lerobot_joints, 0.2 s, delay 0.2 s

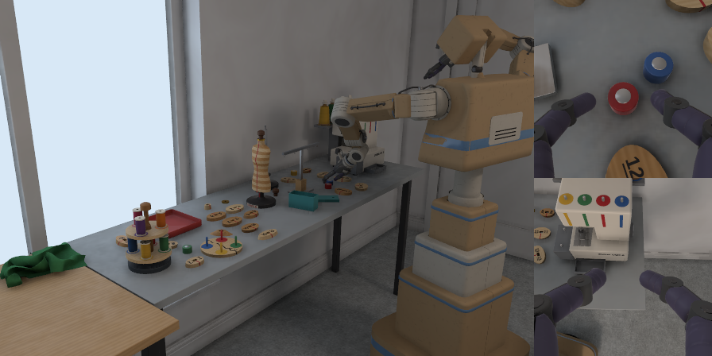R joints 149 54 -110 106 -71 12 -139, 488 -324 481, 68 18 -71, 26 -97 -1, 28, tips 0 -23 146, 0 22 147. L joints 83 24 -126 89 -26 -47 -126, 546 211 45, 71 1 -71, 1 -100 0, 47, tips 0 32 146, 0 -31 147. Torso joints 484. Base. Camera -1075 1644 721, 79 -53 -30, -56 -83 0
{"right_j1.pos": 148.8, "right_j2.pos": 54.2, "right_j3.pos": -110.0, "right_j4.pos": 105.7, "right_j5.pos": -70.8, "right_j6.pos": 11.7, "right_j7.pos": -138.6, "right_grip.pos": 22, "right_thumb_x.pos": 0.0, "right_thumb_y.pos": -22.7, "right_thumb_z.pos": 146.0, "right_index_x.pos": 0.0, "right_index_y.pos": 22.2, "right_index_z.pos": 146.9, "left_j1.pos": 83.5, "left_j2.pos": 23.5, "left_j3.pos": -125.9, "left_j4.pos": 89.5, "left_j5.pos": -26.2, "left_j6.pos": -47.1, "left_j7.pos": -125.6, "left_grip.pos": 37, "left_thumb_x.pos": 0.0, "left_thumb_y.pos": 32.3, "left_thumb_z.pos": 146.5, "left_index_x.pos": 0.0, "left_index_y.pos": -31.4, "left_index_z.pos": 146.7, "t1.pos": 484.4, "forward.pos": 0.0, "left.pos": 0.0, "turn_left.pos": 0.0}

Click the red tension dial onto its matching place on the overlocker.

{"right_j1.pos": 148.8, "right_j2.pos": 54.3, "right_j3.pos": -110.1, "right_j4.pos": 105.8, "right_j5.pos": -70.8, "right_j6.pos": 11.6, "right_j7.pos": -138.6, "right_grip.pos": 23, "right_thumb_x.pos": 0.0, "right_thumb_y.pos": -22.9, "right_thumb_z.pos": 146.5, "right_index_x.pos": 0.0, "right_index_y.pos": 22.1, "right_index_z.pos": 147.0, "left_j1.pos": 78.4, "left_j2.pos": 22.1, "left_j3.pos": -124.7, "left_j4.pos": 81.7, "left_j5.pos": -20.6, "left_j6.pos": -44.6, "left_j7.pos": -131.8, "left_grip.pos": 38, "left_thumb_x.pos": 0.0, "left_thumb_y.pos": 32.3, "left_thumb_z.pos": 146.4, "left_index_x.pos": 0.0, "left_index_y.pos": -31.7, "left_index_z.pos": 146.7, "t1.pos": 485.2, "forward.pos": 0.0, "left.pos": 0.0, "turn_left.pos": 0.0}
